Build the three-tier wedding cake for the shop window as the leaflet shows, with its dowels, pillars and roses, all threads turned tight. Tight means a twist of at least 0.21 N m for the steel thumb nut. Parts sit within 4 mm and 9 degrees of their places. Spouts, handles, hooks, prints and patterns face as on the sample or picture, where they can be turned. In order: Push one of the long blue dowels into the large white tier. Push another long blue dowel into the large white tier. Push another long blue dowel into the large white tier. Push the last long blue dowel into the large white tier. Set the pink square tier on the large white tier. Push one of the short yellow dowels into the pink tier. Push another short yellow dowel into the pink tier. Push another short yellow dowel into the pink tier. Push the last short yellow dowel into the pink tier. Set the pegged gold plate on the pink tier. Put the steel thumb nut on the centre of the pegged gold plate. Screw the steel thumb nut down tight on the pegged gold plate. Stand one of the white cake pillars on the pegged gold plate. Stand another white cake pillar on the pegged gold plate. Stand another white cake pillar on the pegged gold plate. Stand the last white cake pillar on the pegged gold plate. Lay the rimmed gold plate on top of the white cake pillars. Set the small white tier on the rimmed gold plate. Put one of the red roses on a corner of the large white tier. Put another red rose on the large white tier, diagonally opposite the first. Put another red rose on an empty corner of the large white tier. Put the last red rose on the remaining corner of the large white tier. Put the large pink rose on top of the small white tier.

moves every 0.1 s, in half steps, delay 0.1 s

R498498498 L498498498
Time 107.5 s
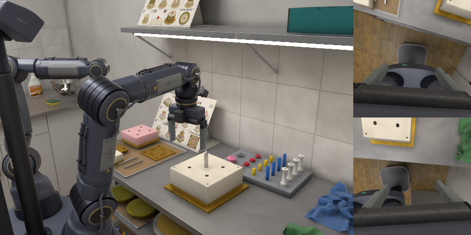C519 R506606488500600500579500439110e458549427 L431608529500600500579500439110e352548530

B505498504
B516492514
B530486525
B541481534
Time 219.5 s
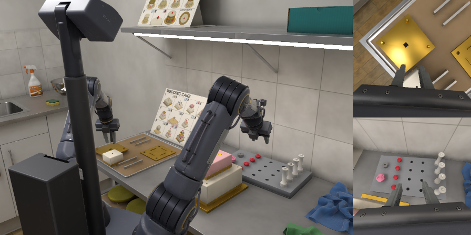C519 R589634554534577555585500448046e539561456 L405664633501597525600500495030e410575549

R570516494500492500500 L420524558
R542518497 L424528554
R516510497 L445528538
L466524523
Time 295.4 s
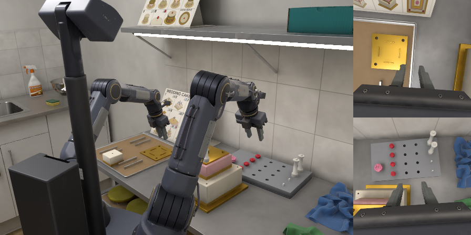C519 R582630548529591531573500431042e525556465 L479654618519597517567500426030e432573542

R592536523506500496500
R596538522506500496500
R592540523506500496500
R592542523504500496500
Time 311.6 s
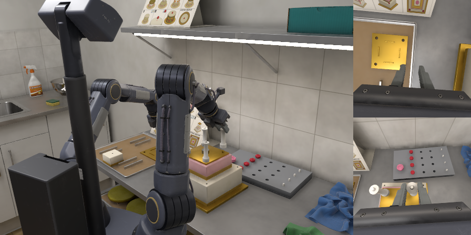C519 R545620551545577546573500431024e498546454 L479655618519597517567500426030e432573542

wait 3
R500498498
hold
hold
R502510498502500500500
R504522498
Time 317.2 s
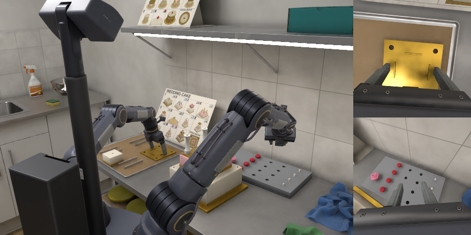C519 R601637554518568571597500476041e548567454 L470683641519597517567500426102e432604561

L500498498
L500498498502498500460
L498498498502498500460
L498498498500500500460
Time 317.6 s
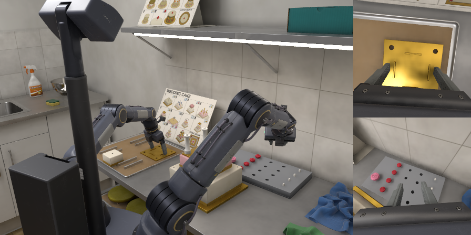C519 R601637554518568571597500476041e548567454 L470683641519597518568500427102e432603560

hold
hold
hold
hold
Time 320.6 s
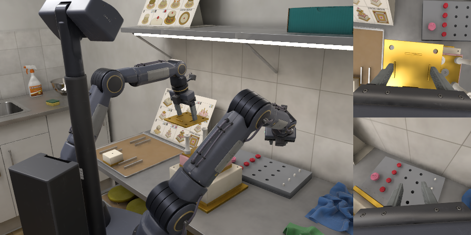C519 R602637554518568571597500476041e548567454 L512613577519597518568500426086e441559515

L550468416
L552484416
L546508424
L535532439
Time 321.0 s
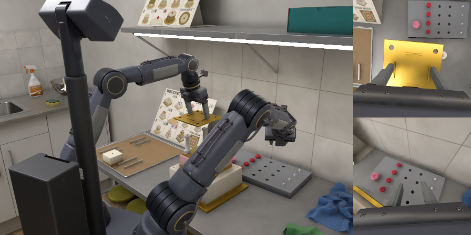C519 R602637554518568571597500476041e548567454 L523608559519597518567500426086e445558507

L519542462
L505540486e509504487
L498524496e508504493
hold
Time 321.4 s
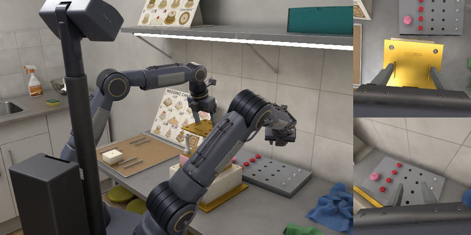C519 R601638554518568571597500476041e548567454 L527617552519597517567500426086e447559504

L498498498
hold
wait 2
L494498500
hold
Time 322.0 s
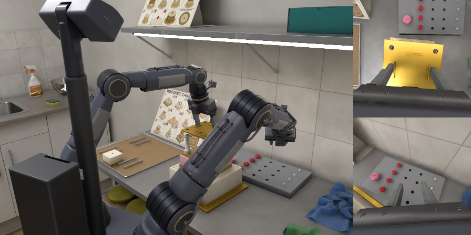C519 R602637554518568571597500476041e548567454 L528617552519597517567500426086e447559504

hold
hold
L496510500
L496520502498500500500
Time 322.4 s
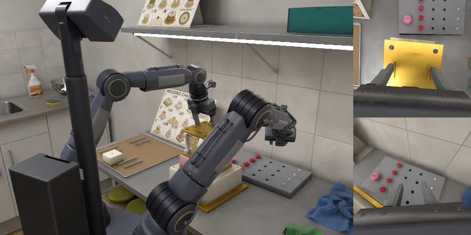C519 R602637554518568571597500476041e548567454 L527618552519597517567500426086e447559504

L496524502
L498518500
L496510498
hold
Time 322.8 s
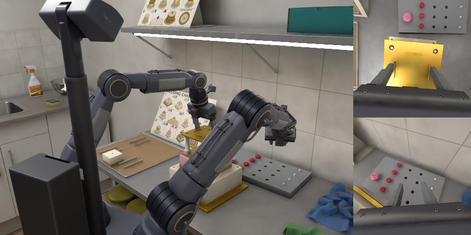C519 R602637554518568571597500476041e548567454 L527622553519597517567500426086e447559505

hold
hold
L498500498500498500516
hold
hold
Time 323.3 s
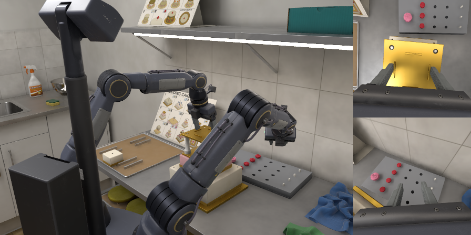C519 R601637554518568571597500476041e548567454 L527622552519597517568500426086e448559504

hold
hold
hold
L496488500
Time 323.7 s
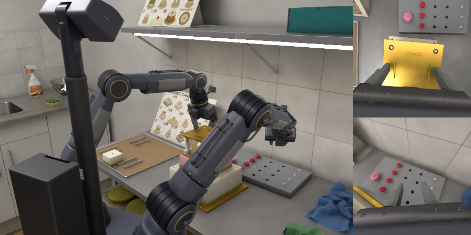C519 R602637554518568571597500476041e548567454 L527622552519597517568500426102e448559505

L496470500
L484454505
L465448517
L440460531
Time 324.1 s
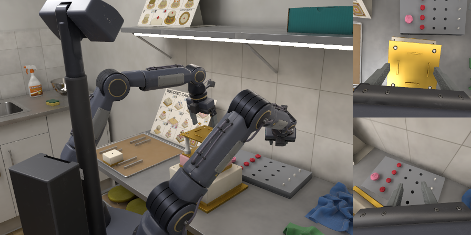C519 R602637554518568571597500476041e548567454 L524614554519597517568500426102e445558505

L417480545498500500500
L404500550
L400514552498500502500
L402522552
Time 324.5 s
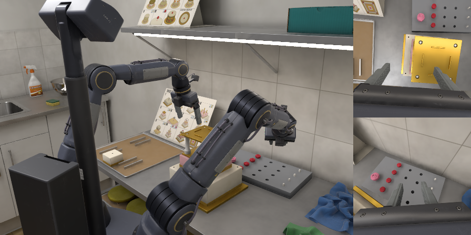C519 R601637554518568571597500476041e548567454 L505613565518597516567499426102e432553508

R498498498 L404528552
L406532550500500502500
L407534547498500502500
L405538548498500502500
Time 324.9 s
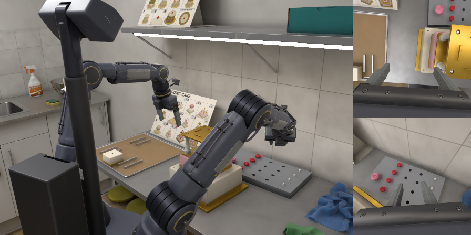C519 R601637554518568571597500476041e548567454 L483621577517597515567499426102e420551512

L406540550
L409540547500500502500e477502516
L409542547498498502500
L413542547
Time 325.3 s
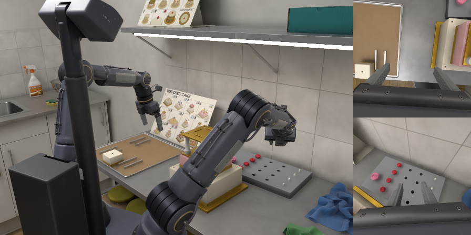C519 R601637554518568571597500476041e548567454 L466629587516598514568499426102e414551516

L411546547500500502500
L409548547500500502500
L411548545498500502500
L413550545
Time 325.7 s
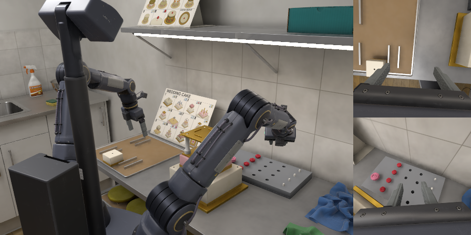C519 R601637554518568571597500476041e548567454 L444641598515598513568499426102e409553522

L415552545
L417554543500500502500
L417556543
L421560542500500502500
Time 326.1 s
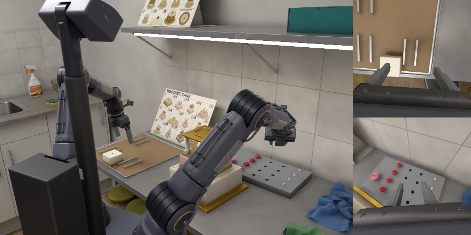C519 R601637554518568571597500476041e548567454 L429652607514598512567500426102e406559531

L423564542
L436562533
L459550519500498500500
L481532508
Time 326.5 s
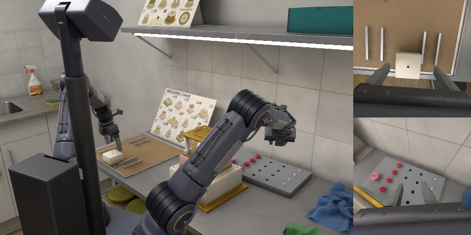C519 R601637554518568571597500476041e548567454 L416665614514598512568499427102e404566541

L492512503500500502500
hold
hold
hold
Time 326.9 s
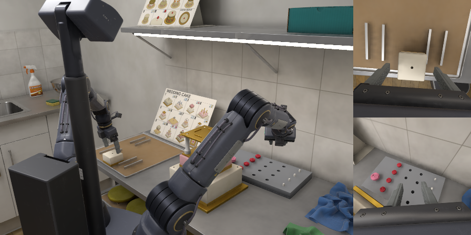C519 R601637554518568571597500476041e548567454 L415667615513598512568500427102e404567542

hold
hold
L502498498
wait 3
L498516498500500500497e509508509
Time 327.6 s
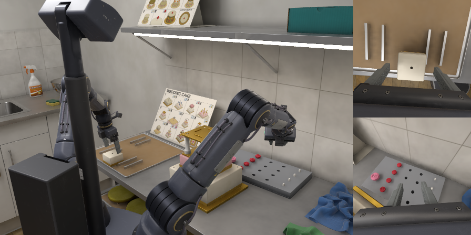C519 R601637554518568571597500476041e548567454 L415667615513598512568500427102e404567542

L496534498e509514515
L498548498e506522522
L498552498e504524524
L498544498
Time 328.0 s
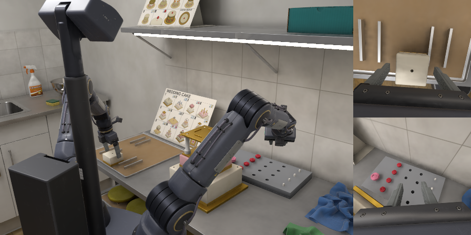C519 R601637554518568571597500476041e548567454 L415678615512599512568500426099e405571546

L498528498
L500514496
L500502498
hold
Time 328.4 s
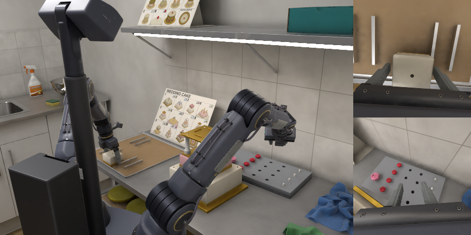C519 R601637554518568571597500476041e548567454 L415681615513599512568500427099e406572548

hold
L498498498500500500472
hold
hold
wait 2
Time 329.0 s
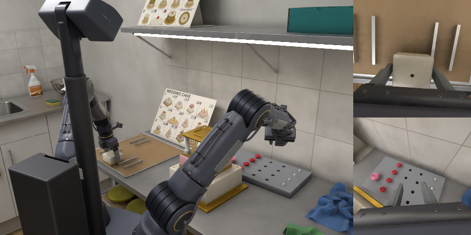C519 R601637554518568571597500476041e548567454 L415681615512599512568500427076e405572547

hold
L500496498
L500480498500500500494
L502462498
L509444493
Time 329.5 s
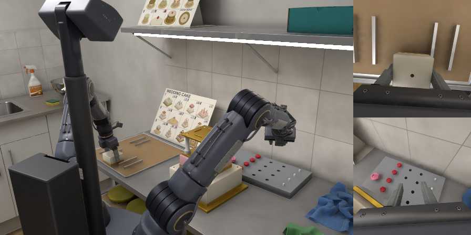C519 R601637554518568571597500476041e548567454 L415678615512599512568500427075e405570546

L523430484
L542424475
L561424465
L571428458
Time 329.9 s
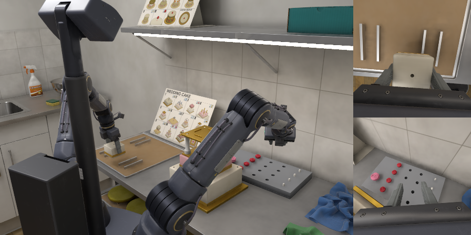C519 R601637554518568571597500476041e548567454 L422663611513599512568500427075e407562536

L573434456
L577436456
L577438456
L577440454
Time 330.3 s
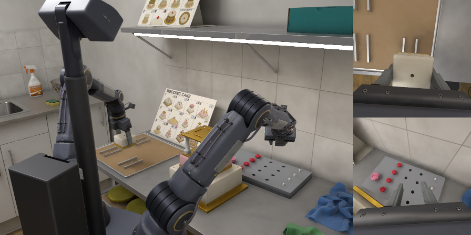C519 R601637554518568571597500476041e548567454 L440647600512599512568500427075e410556526

L577442454e519482462
L579446454e522486468
L583444453e522490470
L581446453e522492474
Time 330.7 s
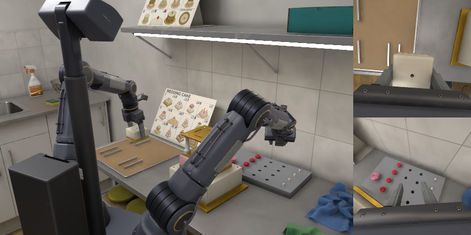C519 R601637554518568571597500476041e548567454 L456637592512599512568500427075e414552519

L579450454e524494478
L581450453e528496480
L580452451
L582454451
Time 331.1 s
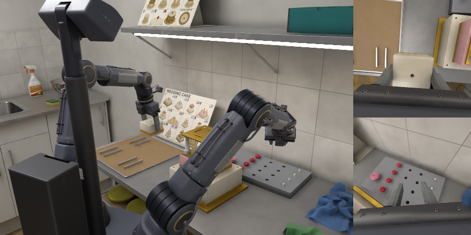C519 R601637554518568571597500476041e548567454 L474626582512599512568500427075e420551514

L584454451500502498500
L584456451
L586456449
L584462451
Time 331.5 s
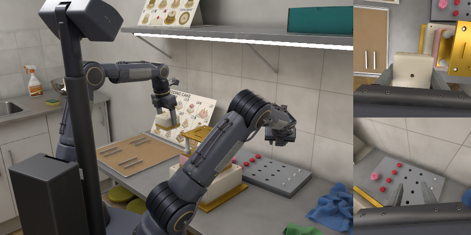C519 R601637554518568571597500476041e548567454 L493616571513599512567500426075e429552511

L584464451
L586468449
L588474447
L586488449
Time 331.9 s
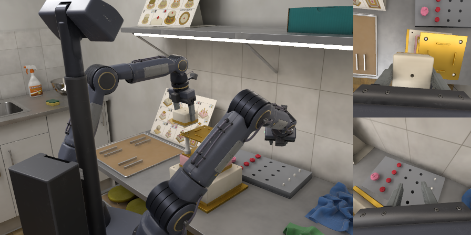C519 R601637554518568571597500476041e548567454 L512609560513599511567500426075e442557509

L575504456
L552520470
L525528484
L506518494
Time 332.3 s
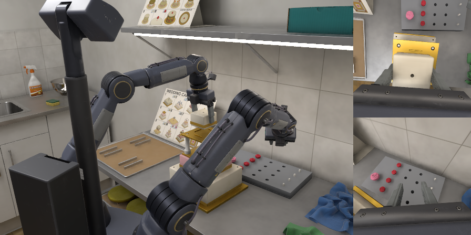C519 R602638554518568571597500476041e548567454 L527611552513599511567500426075e451562507

hold
L496500498
hold
hold
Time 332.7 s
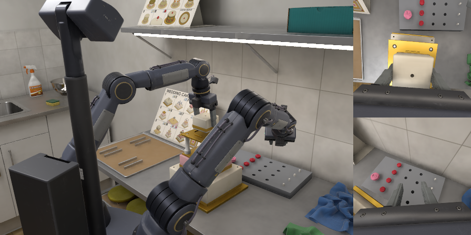C519 R601637554518568571597500476041e548567454 L527613552513599511567500426075e451562507

hold
hold
L494498500
hold
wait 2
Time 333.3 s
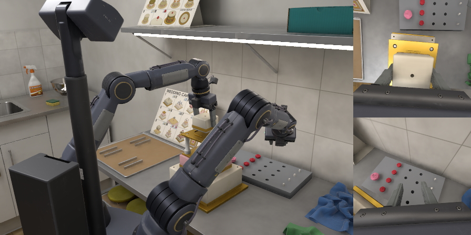C519 R601637554518568571597500476041e548567454 L527613552513599511567500426075e450562507

L496510498
L496522498
L498522498e508502493
L498518498
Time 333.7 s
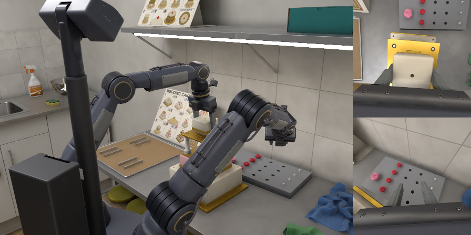C519 R601637554518568571597500476041e548567454 L527617552513598511567500426075e451561506

hold
L496502498
hold
hold
L496500500500500500525
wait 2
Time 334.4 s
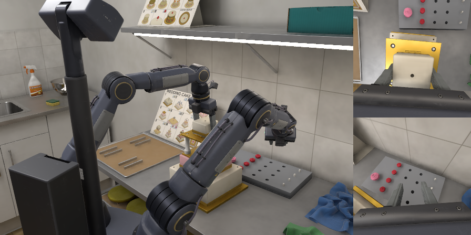C519 R601637554518568571597500476041e548567454 L527618552513599511567500426075e451561506

hold
hold
hold
hold
